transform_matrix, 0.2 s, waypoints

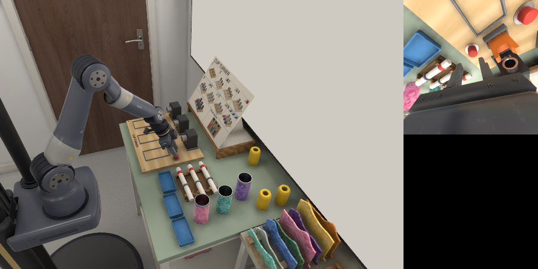R 533 123 79, 36 -11 -92, 35 94 2, 39. Base. Camera 260 -776 977, 31 70 -65, 93 -37 5
matrix: -0.864 0.348 0.364 0.533 0.330 0.937 -0.112 0.123 -0.380 0.023 -0.925 0.079; gripper: 0.039
base: 0.000 0.000 0.000

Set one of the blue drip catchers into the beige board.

matrix: -0.803 0.512 0.306 0.523 0.498 0.858 -0.129 0.104 -0.329 0.048 -0.943 0.075
